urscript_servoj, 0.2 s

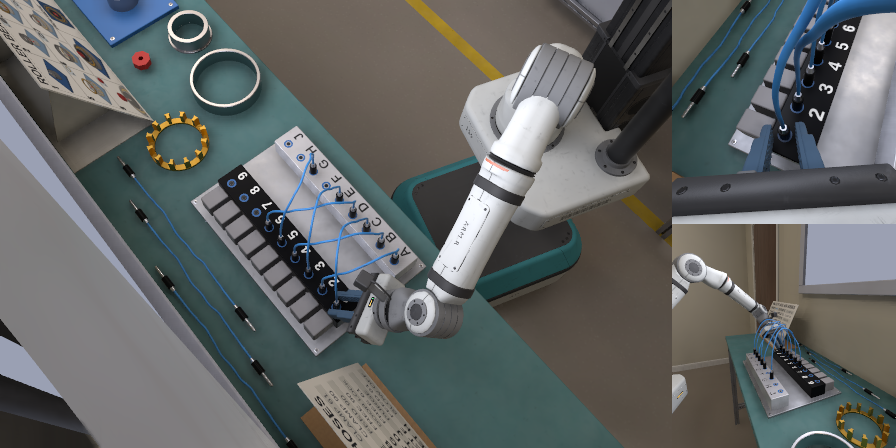R joints -40 35 91 -50 61 112, 615 265 72, 47 -48 -74, -70 -71 1, 25. Torso joints 412. Base. Camera 760 547 1195, -16 -35 -92, -93 37 2
servoj([-0.6897, 0.6178, 1.5855, -0.8715, 1.0599, 1.9630])
rq_move(198)
set_torso([0.412])
set_base([0.000, 0.000, 0.0000])

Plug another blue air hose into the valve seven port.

servoj([-0.7131, 0.5987, 1.5679, -0.8496, 1.0983, 1.9454])
rq_move(191)
